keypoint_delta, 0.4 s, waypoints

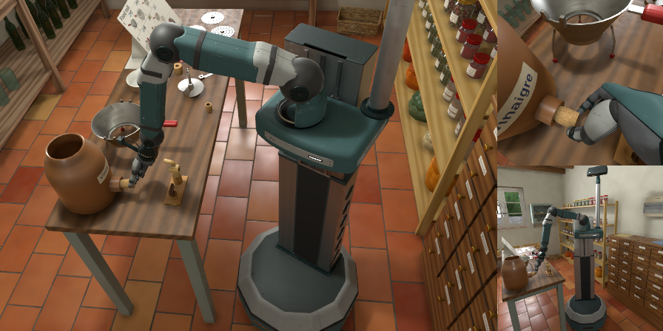R -459 1119 916, -49 70 -53, 3 62 79, 16, tips 15 26 124, 15 68 125, 7 45 62. Base. Camera 1186, -4 75 66, 100 5 0

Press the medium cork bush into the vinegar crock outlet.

R486500501500509511499490487t501513497i502487497m500500500 B500500500
